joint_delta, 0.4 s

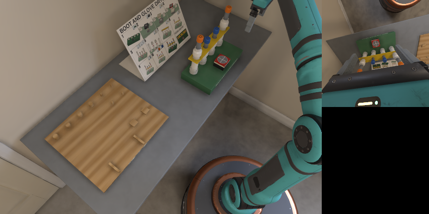R joints 34 -2 83 0 99 -49, 526 -312 382, 0 0 -100, -27 96 0, 110. Base. Camera 156 432 989, 40 -30 -87, -60 -80 0

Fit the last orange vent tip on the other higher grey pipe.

done
